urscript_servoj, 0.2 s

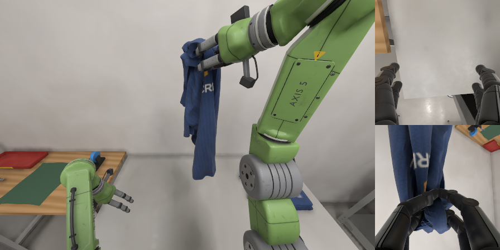R joints -4 50 79 55 146 155 27, 521 -44 777, 75 54 -37, -58 82 1, 0, tips 19 -2 146, 18 6 147, -18 3 146, -18 -17 144. L joints 24 -38 96 65 74 -157 132, 425 321 232, 14 -4 -99, -10 -99 3, 126, tips 18 74 147, 18 -74 147, -18 -74 147, -18 74 147. Torso joints 752. Base. Head 0 32. Camera 123 1 821, 85 0 -53, 0 -100 0
servoj([-0.0704, 0.8759, 1.3821, 0.9589, 2.5554, 2.7054, 0.4687]) # right
rq_move(255) # right
set_thumb([0.019, -0.002, 0.146]) # right
set_index([0.018, 0.006, 0.147]) # right
set_middle([-0.018, 0.003, 0.146]) # right
set_ring([-0.018, -0.017, 0.144]) # right
servoj([0.4108, -0.6566, 1.6673, 1.1345, 1.2929, -2.7437, 2.3053]) # left
rq_move(0) # left
set_thumb([0.018, 0.074, 0.147]) # left
set_index([0.018, -0.074, 0.147]) # left
set_middle([-0.018, -0.074, 0.147]) # left
set_ring([-0.018, 0.074, 0.147]) # left
set_torso([0.752])
set_base([0.000, 0.000, 0.0000])
set_head([-0.0002, 0.5580])

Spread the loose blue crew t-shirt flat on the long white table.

servoj([-0.0703, 0.9045, 1.3734, 0.9394, 2.5570, 2.7039, 0.4675]) # right
set_thumb([0.019, 0.028, 0.124]) # right
set_index([0.018, -0.038, 0.112]) # right
set_middle([-0.018, -0.036, 0.113]) # right
set_ring([-0.018, 0.021, 0.122]) # right
servoj([0.4586, -0.6783, 1.6865, 1.2267, 1.4303, -2.7737, 2.2779]) # left
set_torso([0.746])
set_base([0.000, 0.000, -0.0002])
